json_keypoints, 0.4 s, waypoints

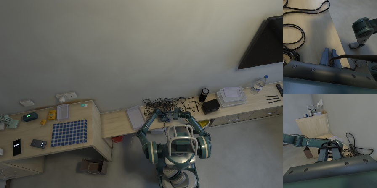R 458 29 247, 27 96 -10, 96 -27 7, 14. L 462 -13 19, -25 -63 -74, -93 37 -1, 11. Base. Camera -318 226 1998, 51 2 -86, -8 -99 -7
{"right": {"points": [425.3, -85.6, 259.0, 441.7, 33.7, 245.4, 474.5, 24.6, 247.9]}, "left": {"points": [492.2, 62.4, 107.9, 447.9, -7.1, 19.3, 476.9, -18.8, 19.4]}, "base": [0.0, 0.0, 0.000]}

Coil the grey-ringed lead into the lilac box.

{"right": {"points": [482.9, -111.3, 249.8, 562.6, -24.5, 224.9, 576.5, -37.7, 231.4]}, "left": {"points": [470.4, 67.3, 105.0, 444.0, -10.7, 16.3, 474.8, -14.8, 16.2]}, "base": [-0.1, 0.2, 0.000]}
